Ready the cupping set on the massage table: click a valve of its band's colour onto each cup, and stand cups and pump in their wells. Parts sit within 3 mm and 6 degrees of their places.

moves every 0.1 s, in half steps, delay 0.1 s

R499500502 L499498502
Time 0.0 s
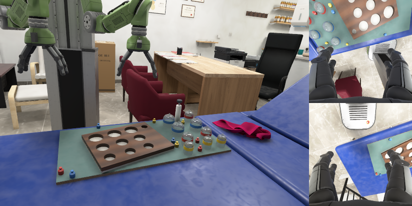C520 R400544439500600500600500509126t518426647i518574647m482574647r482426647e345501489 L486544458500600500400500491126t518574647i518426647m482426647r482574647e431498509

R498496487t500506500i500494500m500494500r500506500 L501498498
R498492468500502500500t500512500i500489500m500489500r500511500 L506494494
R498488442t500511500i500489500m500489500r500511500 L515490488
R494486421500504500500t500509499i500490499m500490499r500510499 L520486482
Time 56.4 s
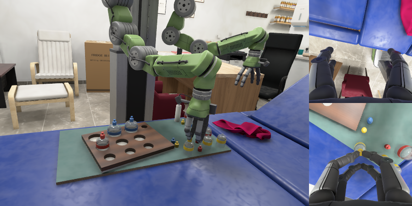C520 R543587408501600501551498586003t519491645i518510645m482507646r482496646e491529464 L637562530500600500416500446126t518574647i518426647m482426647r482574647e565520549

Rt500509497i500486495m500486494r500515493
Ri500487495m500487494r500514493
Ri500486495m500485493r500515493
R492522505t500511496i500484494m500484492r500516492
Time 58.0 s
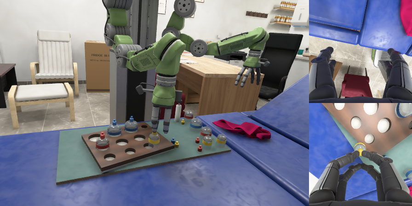C520 R512576400499600500514501599003t519491646i518510646m482507646r482496646e476529467 L637562530500600500416500446126t518574647i518426647m482426647r482574647e565520549

R402502475498462511500
R404504477501464510500i500481491r500518490
R410506478501466510500
R420510481498470511500
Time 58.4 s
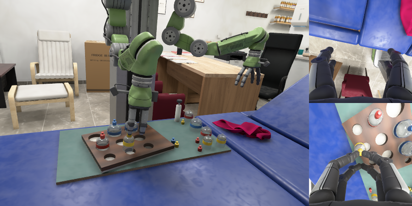C520 R490577394492600498484501599003t519491646i518510646m482507646r482496646e470528467 L637562530500600500416500446126t518574647i518426647m482426647r482574647e565520549

R442520488498478511500
R465522492499486509500
R483516497
hold
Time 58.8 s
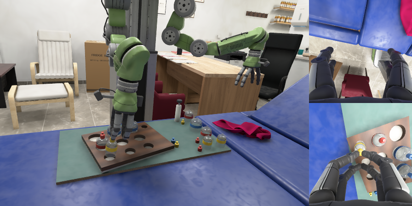C520 R479581392486599496470500595003t519491646i518510646m482507646r482496646e467529468 L637562530500600500416500446126t518574647i518426647m482426647r482574647e565520549

R499498502499500502500
hold
R499498502
hold
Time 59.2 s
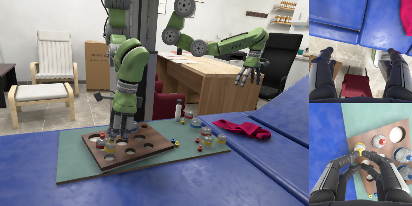C520 R479581392485599496470500595003t519491646i518510646m482507646r482496646e467529468 L637562530500600500416500446126t518574647i518426647m482426647r482574647e565520549

hold
R499504502
R498508503
R500510504
R502508504
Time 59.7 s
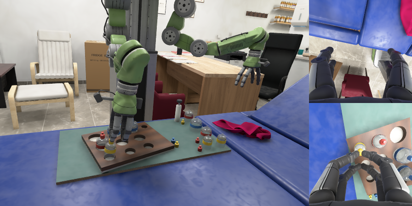C520 R479582392485599496470500595003t519491646i518510646m482507646r482496646e466529468 L637562530500600500416500446126t518574647i518426647m482426647r482574647e565520549

R504506505
R501506503499500497500
R496506500501500494500
R492506498505500491500
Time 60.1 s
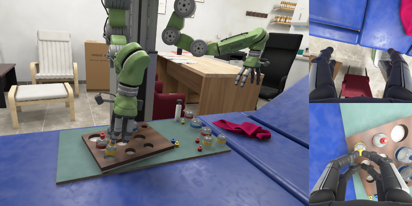C520 R479584392487599496470500595003t519491646i518510646m482507646r482496646e466530468 L637562530500600500416500446126t518574647i518426647m482426647r482574647e565520549

R489504495507500488500
R489506495508500486500
R489506495507500488500e491490485
R490504496506500490500e493490489
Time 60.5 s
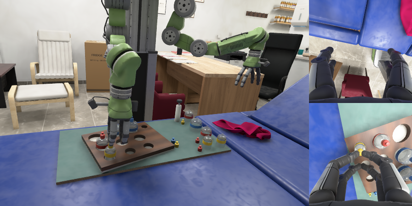C520 R478585391495600501470497595003t519491646i518510646m482507646r482496646e465530466 L637562530500600500416500446126t518574647i518426647m482426647r482574647e565520549

R494502499
hold
hold
Rt500510496i500483492m500484492r500516492
Rt500504498i500493497m500493497r500507497
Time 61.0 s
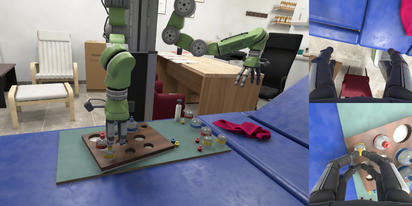C520 R477586391498600503470497595003t519491646i518510646m482507646r482496646e464528464 L637562530500600500416500446126t518574647i518426647m482426647r482574647e565520549

R497498501t500499500i500501500m500501500r500499500
hold
Rt500498500i500502500m500502500r500498500
R499498502t500498500i500502500m500502500r500498500
R499496502t500495500i500504500m500505500r500495500
R501492503t500492500i500506500m500507500r500490500
R504476505498498499500t500495500i500504500
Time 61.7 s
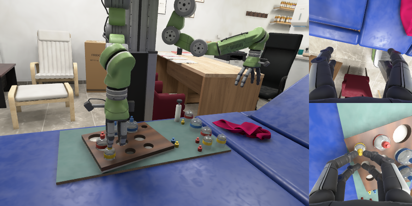C520 R477585391498600503470497595012t519486646i518514646m482512646r482491646e464528464 L637562530500600500416500446126t518574647i518426647m482426647r482574647e565520549

R512464512498494499500m500505500r500493500
R534472528498484496500
R560488548498472496500
R577498561498464499500
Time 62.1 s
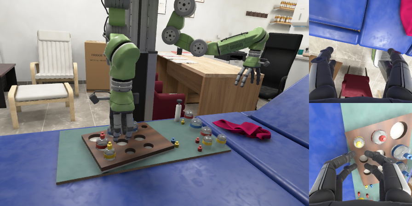C520 R482580394499600501463499593019t519482646i518517646m482517646r482483646e464527467 L637562530500600500416500446126t518574647i518426647m482426647r482574647e565520549

R584498566498462499500
R586500567498460499500
R585502568501460498500
R585506568501460498500
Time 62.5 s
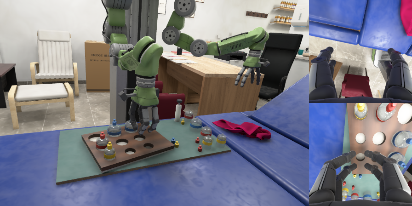C520 R499580408499600499439500579019t519482646i518517646m482518646r482483646e468529476 L637562530500600500416500446126t518574647i518426647m482426647r482574647e565520549

R586510567501460498500
R584518566501460498500
R581526563501462498500
R573538557501466498500
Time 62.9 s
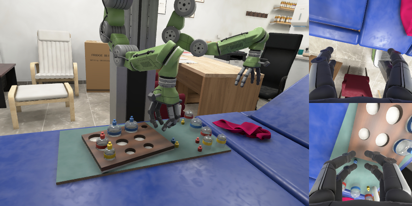C520 R517583421499600500419500558019t519482646i518517646m482518646r482483646e471530482 L637562530500600500416500446126t518574647i518426647m482426647r482574647e565520549

R562544548501470498500
R538546533501480498500
R520540517501490498500
R505526508
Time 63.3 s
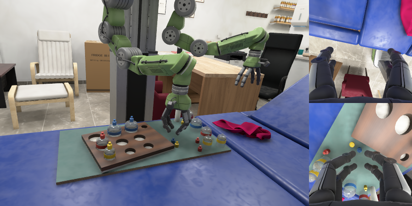C520 R528592430499600500409499542019t519482646i518517646m482518646r482483646e474533484 L637562530500600500416500446126t518574647i518426647m482426647r482574647e565520549

R501508503
hold
hold
hold
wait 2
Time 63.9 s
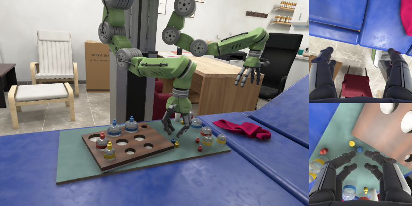C520 R529594430500600500409500542019t519482646i518517646m482518646r482483646e474534484 L637562530500600500416500446126t518574647i518426647m482426647r482574647e565520549

R498498499
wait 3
R498512499
R500524500t500502500i500498500m500498500r500502500
R499524502t500504500i500496500m500496500r500504500
R499514502
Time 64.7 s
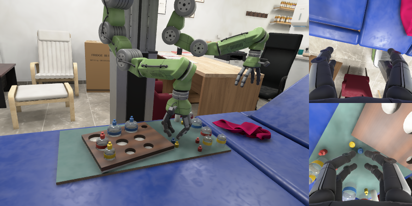C520 R529596430500600500409500542019t519482646i518517646m482517646r482483646e475535484 L637562530500600500416500446126t518574647i518426647m482426647r482574647e565520549

R497506501t500504500i500496500m500496500r500504500
R497502501t500504500i500496500m500496500r500504500
Rt500504500i500496500m500496500r500504500
Rt500504500i500496500m500496500r500504500
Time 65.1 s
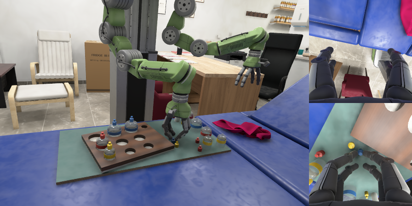C520 R529598430500600500409500542010t519487646i518513646m482513646r482487646e474536484 L637562530500600500416500446126t518574647i518426647m482426647r482574647e565520549

Rt500499500i500501500m500496500r500504500
Ri500501500m500496500r500504500
Rm500496500r500504500
Ri500499500m500498500r500502500
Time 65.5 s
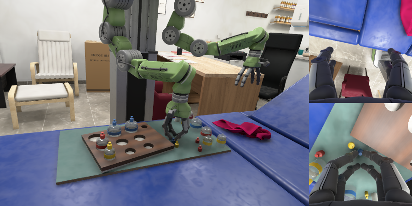C520 R529599430500600500409500542009t519488646i518512647m482508646r482493646e474536484 L637562530500600500416500446126t518574647i518426647m482426647r482574647e565520549

Rt500505498i500492497m500494497r500507497
R500496500t500502500i500498500m500498500r500503500
R502480504t500499500m500499500r500501500
R506460509500504500500t500504498i500493497m500492496r500508496
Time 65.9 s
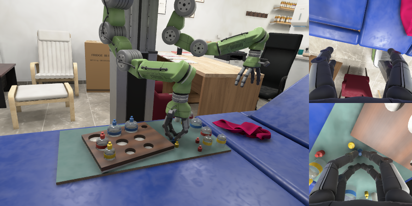C520 R529598430500600500409500542007t519488646i518511647m482507647r482494647e474536484 L637562530500600500416500446126t518574647i518426647m482426647r482574647e565520549

R520442524500510500500t500509496i500485493m500484492r500515492
R536434541500518500500t500513494i500481490m500480489r500520489
R553438558500528500500i500483492m500481490r500519490
R565448570500534500500
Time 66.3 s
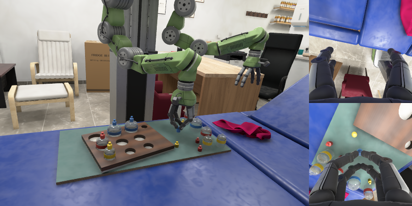C520 R535586436500600500414500550003t519489645i518509645m482506646r482495646e476533485 L637562530500600500416500446126t518574647i518426647m482426647r482574647e565520549

R571462576500536500500
R572472577501536498500
R570484573503536499500
R563494566503532499500
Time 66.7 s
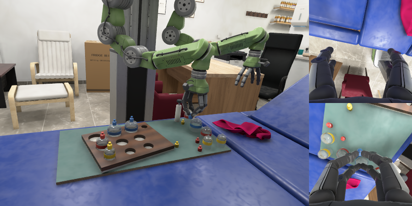C520 R550579452500600499429501571003t519490645i518509645m482506646r482495646e482531487 L637562530500600500416500446126t518574647i518426647m482426647r482574647e565520549

R546506552500524500500
R530512535501518498500
R513510517
hold
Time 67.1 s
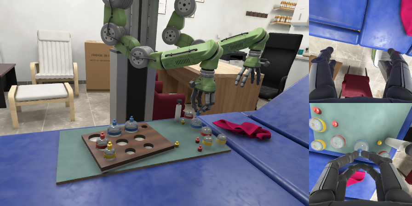C520 R559581461500600500442500581003t519490645i518509645m482506646r482495646e489531489 L637562530500600500416500446126t518574647i518426647m482426647r482574647e565520549

hold
R497498501500500500500
hold
hold
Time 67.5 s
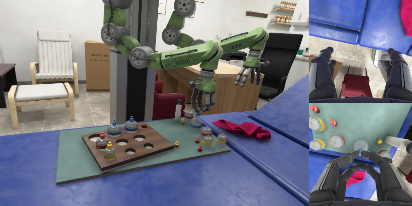C520 R559581461500600500442500582003t519490645i518509645m482506646r482495646e489532489 L637562530500600500416500446126t518574647i518426647m482426647r482574647e565520549

R497504501502500501500
R495510501503500502500
R495512501
R496512502
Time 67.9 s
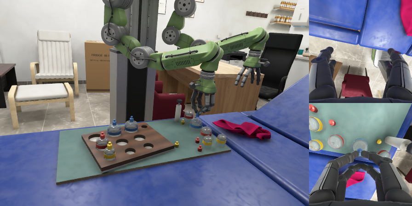C520 R559582462499600502442498582003t519490645i518509645m482506646r482495646e489532489 L637562530500600500416500446126t518574647i518426647m482426647r482574647e565520549

R497514501
R497516501
R496516502
R495520501
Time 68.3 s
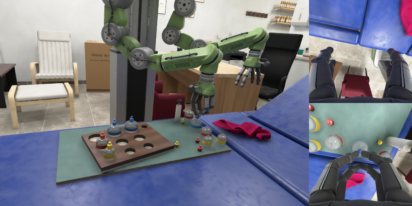C520 R559585462499600501442498582003t519490645i518509645m482506646r482495646e489533489 L637562530500600500416500446126t518574647i518426647m482426647r482574647e565520549

R493526500
R492528502
R492522502
R492522502
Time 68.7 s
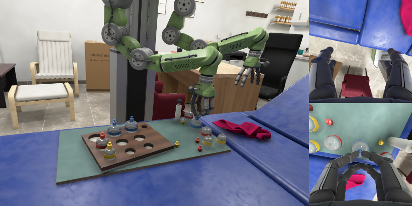C520 R559586462499600501442499582003t519490645i518509645m482506646r482495646e489533489 L637562530500600500416500446126t518574647i518426647m482426647r482574647e565520549

hold
hold
R492500502
R492474502
R489440498499500497500
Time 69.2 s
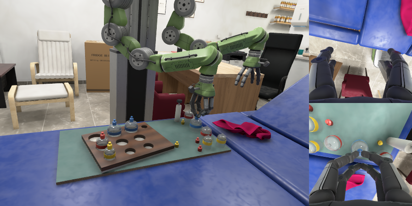C520 R558586462498600501442498582003t519490645i518509645m482506646r482495646e489533489 L637562530500600500416500446126t518574647i518426647m482426647r482574647e565520549

R485410493i500482491
R467410482498502499500
R445418467
R430434453500504500500
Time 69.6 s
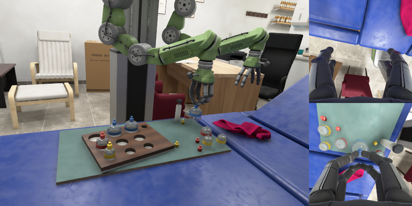C520 R554569459500600500443500582003t519490645i518509645m482506646r482495646e487528489 L637562530500600500416500446126t518574647i518426647m482426647r482574647e565520549

R421448445500506500500
R414464441
R410474440501504503500
R408484439501506503500
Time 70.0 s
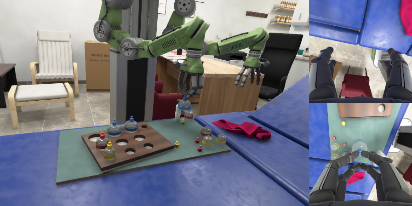C520 R538560448501600500445500584003t519490645i518509645m482506646r482495646e478523488 L637562530500600500416500446126t518574647i518426647m482426647r482574647e565520549

R407492438499506502500
R407498438499506502500
R406500440499506502500e468484502 Le500502500
R407500441499506502500e473488498
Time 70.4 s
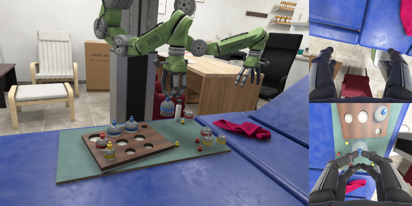C520 R520558435501600500449500586003t519490645i518509645m482506646r482495646e470520488 L637562530500600500416500446126t518574647i518426647m482426647r482574647e565520549

R406500443499506502500
R405500444499506502500e484506488
R404500446499506502500
R403500448
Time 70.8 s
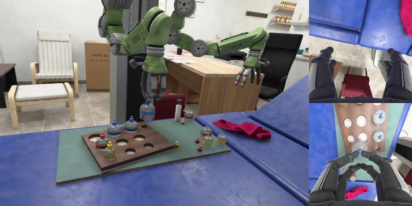C520 R504558425500600500452500588003t519490645i518509645m482506646r482495646e465519487 L637562530500600500416500446126t518574647i518426647m482426647r482574647e565520549

R401498451499504502500
R400498457497506501500
R398500468494506499500
R394500482494506499500
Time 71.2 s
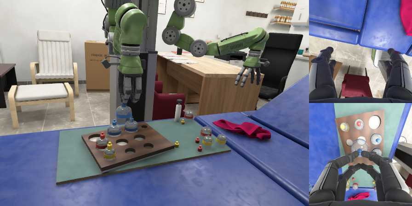C520 R481558414501600499456501590003t519490645i518509645m482506646r482495646e462519485 L637562530500600500416500446126t518574647i518426647m482426647r482574647e565521549

R394504501494506499500e479520520 Le500498500
R410526525494506499500
R432554545494504499500
R457572547494502499500
